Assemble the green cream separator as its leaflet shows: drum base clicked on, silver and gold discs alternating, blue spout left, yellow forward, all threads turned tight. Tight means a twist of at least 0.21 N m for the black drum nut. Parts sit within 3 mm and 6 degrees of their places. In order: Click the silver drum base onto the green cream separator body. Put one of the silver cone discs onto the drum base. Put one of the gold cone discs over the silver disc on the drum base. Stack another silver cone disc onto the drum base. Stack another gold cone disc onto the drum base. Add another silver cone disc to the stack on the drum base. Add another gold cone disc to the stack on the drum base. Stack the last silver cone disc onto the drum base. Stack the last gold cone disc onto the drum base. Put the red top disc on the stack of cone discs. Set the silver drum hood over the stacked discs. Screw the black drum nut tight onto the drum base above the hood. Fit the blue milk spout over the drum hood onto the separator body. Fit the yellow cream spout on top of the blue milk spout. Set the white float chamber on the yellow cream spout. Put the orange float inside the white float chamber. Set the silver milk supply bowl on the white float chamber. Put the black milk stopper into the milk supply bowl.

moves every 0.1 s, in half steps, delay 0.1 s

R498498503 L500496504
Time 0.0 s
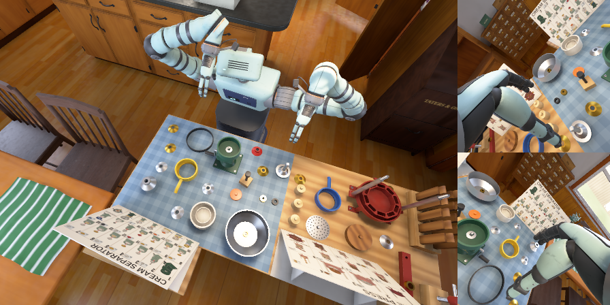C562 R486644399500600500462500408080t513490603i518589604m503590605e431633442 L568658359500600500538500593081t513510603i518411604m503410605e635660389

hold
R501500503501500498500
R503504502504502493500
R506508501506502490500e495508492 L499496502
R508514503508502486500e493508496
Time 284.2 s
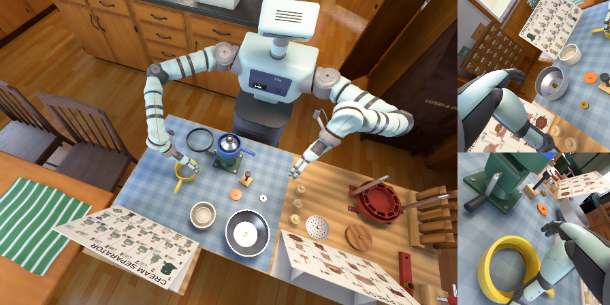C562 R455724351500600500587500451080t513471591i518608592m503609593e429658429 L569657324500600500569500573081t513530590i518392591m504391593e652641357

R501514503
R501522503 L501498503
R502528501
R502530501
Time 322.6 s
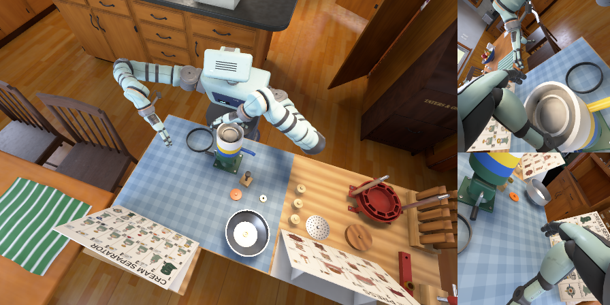C562 R433693374500600500557500418080t513470590i518608591m503609593e382670452 L506669367502600502600498501081t513530590i518392591m503391593e588665352

Le525464525
hold
hold
hold
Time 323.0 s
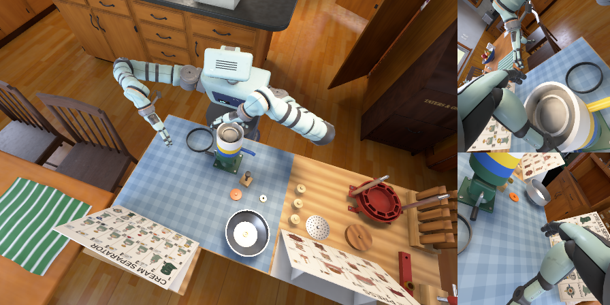C562 R433693374500600500557500418080t513470590i518608591m503609593e382670452 L506669367502600502600498501081t513530590i518392591m503391593e593658357

hold
hold
hold
Lt500498503i499503503m500508503
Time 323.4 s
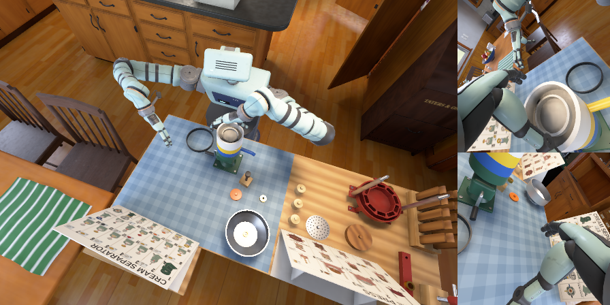C562 R433693374500600500557500418080t513470590i518608591m503609593e382670452 L506669367502600502600498501081t513530590i518392591m503391593e593658357

L502498501t501493507i497509508m500536505
Lt502486510i496515510m501562488
Lt502484510i496516510m502560472
Lt500487507m502537466
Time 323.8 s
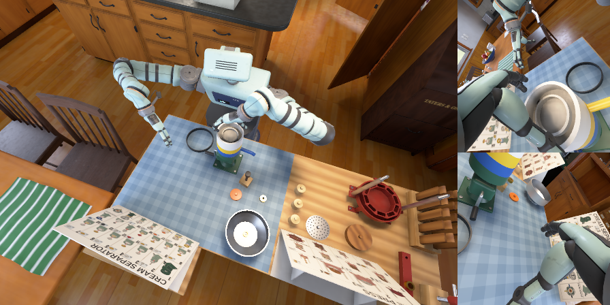C562 R433693374500600500557500418080t513470590i518608591m503609593e382670452 L506669367502600502600498501081t514524596i515399598m503426597e593658357

hold
Lt498496501
Lm500501497
hold
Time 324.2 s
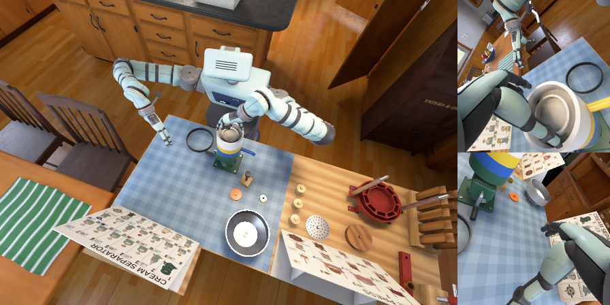C562 R433693374500600500557500418080t513470590i518608591m503609593e382670452 L506669367502600502600498501062t513511603i513410603m505463564e593658357

hold
Lt500501500
L503496492t501493501i500508501
L510494461499502502500t501488497i500515493
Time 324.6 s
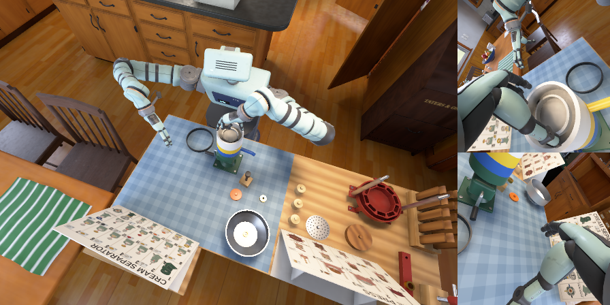C562 R433693374500600500557500418080t513470590i518608591m503609593e382670452 L506669367502600502600498501061t512511603i513411603m505463563e593658357

L516498432499506502500t500485491i500517488
L520510416498506499500t500487488i500513488
L520530416498506499500t500489489i501510493
L517556431497506501500t501489494i501510498
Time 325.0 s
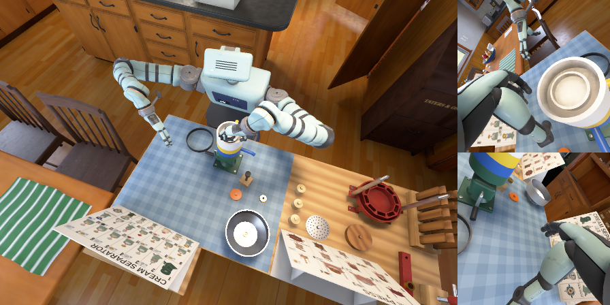C562 R433693374500600500557500418080t513470590i518608591m503609593e382670452 L509670351502600502600498498033t513493595i513431593m505463563e594662356

L513574445497506501500t501490497i501506499
L511582453499506502500t499497499i500505499m500500499e518550494
L510586457499506502500t499502500i500501500m500500499
L510586457497506501500t500499500i500502500m500501500
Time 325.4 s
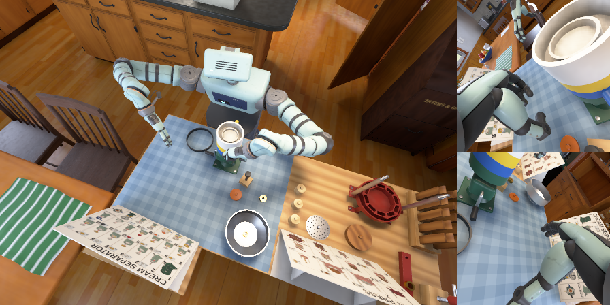C562 R433693374500600500557500418080t513470590i518608591m503609593e382670452 L512688339501600501600500493020t513484591i514439591m505463562e598672354

L510586457498506499500m500500501
L510586457500506500500t501496500i500501500
L510586457499506502500t500497499i500504499m500500499
L510586457497506501500t500500499i500500501m500500499
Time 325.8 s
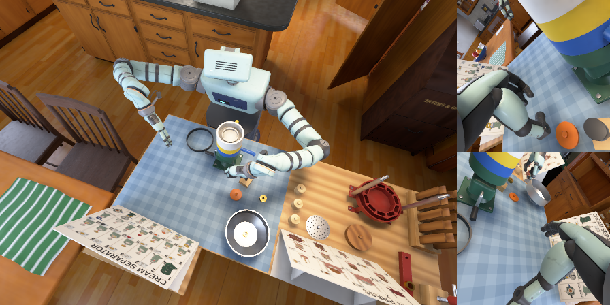C562 R433693374500600500557500418080t513470590i518608591m503609593e382670452 L514707328500600501599500488018t514482591i514440591m505463563e599683353

L510584461497506501500t500499500i500499500
L506582471
L504570482i500499500m500500501
L501536494
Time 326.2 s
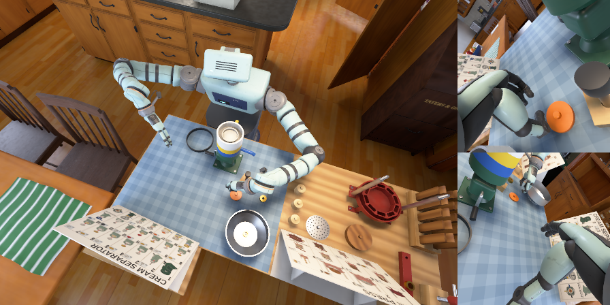C562 R433693374500600500557500418080t513470590i518608591m503609593e382670452 L516727320500600500599500484017t514481591i514440591m505464562e599694353

hold
L501496503500502500500
hold
L501496503
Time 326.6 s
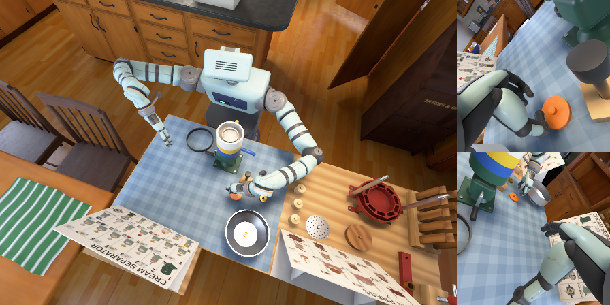C562 R433693374500600500557500418080t513470590i518608591m503609593e382670452 L516729320500600500599500484016t514481591i514440592m505464563e599697353

hold
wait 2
L499494502
hold
hold
